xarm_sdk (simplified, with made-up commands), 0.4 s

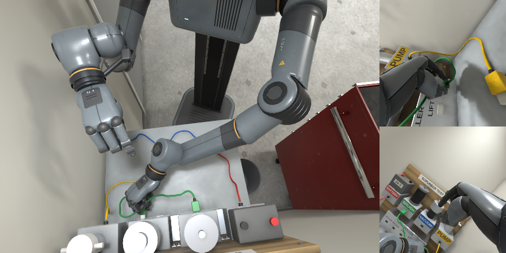R 584 -56 370, 44 39 -81, 61 53 59, 7, tips 17 30 124, 25 63 125, 6 44 75, -13 40 67. L 706 -41 59, 59 25 -77, -68 67 -30, 5, tips 11 -32 124, 25 -60 125, 6 -45 63, -14 -43 56. Base. Camera 656 113 792, -35 -12 -93, -32 95 -1
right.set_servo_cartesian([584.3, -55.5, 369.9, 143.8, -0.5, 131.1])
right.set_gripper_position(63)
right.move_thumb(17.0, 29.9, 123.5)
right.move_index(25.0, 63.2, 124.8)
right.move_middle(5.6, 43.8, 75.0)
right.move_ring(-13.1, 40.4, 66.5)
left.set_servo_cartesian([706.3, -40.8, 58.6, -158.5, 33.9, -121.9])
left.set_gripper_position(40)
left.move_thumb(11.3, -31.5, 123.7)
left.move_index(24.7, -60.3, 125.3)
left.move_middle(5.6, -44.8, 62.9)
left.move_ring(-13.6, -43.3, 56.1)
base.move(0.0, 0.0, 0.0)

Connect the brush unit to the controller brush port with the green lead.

right.set_servo_cartesian([584.6, -55.5, 369.8, 143.8, -0.5, 131.1])
right.move_thumb(16.9, 29.2, 123.9)
right.move_index(25.1, 62.6, 124.9)
right.move_middle(5.6, 43.9, 74.5)
right.move_ring(-13.3, 40.4, 66.6)
left.set_servo_cartesian([716.3, -34.5, 59.2, -158.5, 33.8, -122.0])
left.set_gripper_position(0)
left.move_thumb(18.5, -50.4, 117.8)
left.move_index(23.7, -42.2, 118.3)
left.move_middle(5.6, -44.9, 63.4)
left.move_ring(-13.5, -43.4, 56.2)
